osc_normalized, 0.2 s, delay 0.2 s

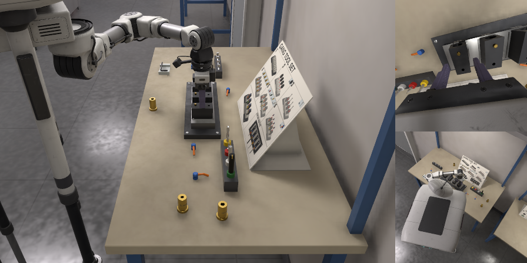R 623 -79 974, 1 0 -100, 43 91 0, 56. Base. Camera 141 -1068 1610, 35 74 -57, 90 -43 0

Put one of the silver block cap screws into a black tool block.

[-0.001, 0.000, 0.065, 0.000, 0.000, 0.000, -0.02, 0.000, 0.000, 0.000]
